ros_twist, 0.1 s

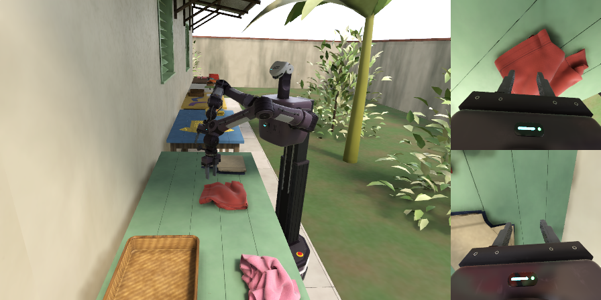R 449 -309 1021, 28 -15 -95, 83 -45 32, 60. L 538 -13 934, 0 1 -100, -96 -28 0, 47. Base. Camera 1248 1240 1625, -51 -79 -35, -85 53 3

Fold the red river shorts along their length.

right_twist: {linear: {x: 0.020, y: -0.055, z: 0.009}, angular: {x: -0.03, y: -0.06, z: -0.01}}
right_gripper: {position: 0.060}
left_twist: {linear: {x: -0.009, y: -0.052, z: -0.034}, angular: {x: -0.04, y: 0.02, z: -0.68}}
left_gripper: {position: 0.044}
cmd_vel: {linear: {x: 0.000, y: 0.000}, angular: {z: 0.00}}
